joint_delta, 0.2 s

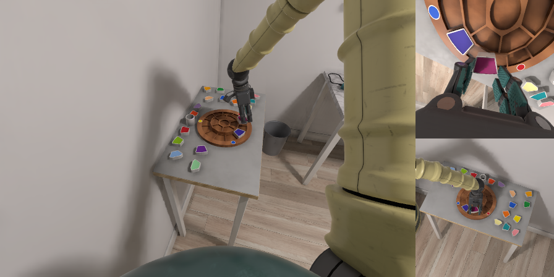R joints 138 17 1 100 -40 -48 -52, 739 -408 76, -9 -24 -97, 95 -31 -1, 48. Torso joints 536. Base. Camera 129 -26 607, 68 -22 -70, -30 -95 0

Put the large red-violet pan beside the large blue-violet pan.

R482505502467501493486492
